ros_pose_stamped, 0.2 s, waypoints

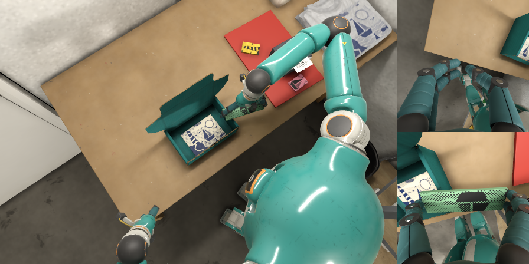R 334 -225 113, 2 3 -100, -59 -81 -3, 126, tips 0 -80 142, 12 83 140, -12 83 141. L 382 270 150, 18 -25 -95, -6 -97 24, 10, tips 0 14 145, 12 -13 147, -12 -12 147. Base. Camera 271 154 1112, 14 -21 -97, -82 -57 0
right_pose: {position: {x: 0.3343, y: -0.2252, z: 0.1131}, orientation: {x: -0.950, y: 0.312, z: -0.005, w: 0.016}}
right_gripper: {position: 0.1261}
right_thumb: {thumb_x: 0.0000, thumb_y: -0.0803, thumb_z: 0.1420}
right_index: {index_x: 0.0115, index_y: 0.0829, index_z: 0.1403}
right_middle: {middle_x: -0.0115, middle_y: 0.0827, middle_z: 0.1415}
left_pose: {position: {x: 0.3819, y: 0.2701, z: 0.1503}, orientation: {x: 0.988, y: -0.017, z: 0.091, w: 0.124}}
left_gripper: {position: 0.0097}
left_thumb: {thumb_x: 0.0000, thumb_y: 0.0139, thumb_z: 0.1455}
left_index: {index_x: 0.0115, index_y: -0.0133, index_z: 0.1466}
left_middle: {middle_x: -0.0115, middle_y: -0.0125, middle_z: 0.1467}
base: {forward: 0.0000, left: 0.0000, turn_left: 0.000}

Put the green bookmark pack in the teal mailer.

right_pose: {position: {x: 0.3642, y: -0.1651, z: 0.1101}, orientation: {x: -0.970, y: 0.245, z: -0.004, w: 0.016}}
right_thumb: {thumb_x: 0.0000, thumb_y: -0.0705, thumb_z: 0.1456}
right_index: {index_x: 0.0115, index_y: 0.0767, index_z: 0.1431}
right_middle: {middle_x: -0.0115, middle_y: 0.0727, middle_z: 0.1459}
left_pose: {position: {x: 0.3821, y: 0.2701, z: 0.1504}, orientation: {x: 0.988, y: -0.017, z: 0.091, w: 0.124}}
left_gripper: {position: 0.0099}
left_thumb: {thumb_x: 0.0000, thumb_y: 0.0141, thumb_z: 0.1455}
left_index: {index_x: 0.0115, index_y: -0.0137, index_z: 0.1467}
left_middle: {middle_x: -0.0115, middle_y: -0.0127, middle_z: 0.1468}
base: {forward: 0.0000, left: 0.0001, turn_left: 0.000}
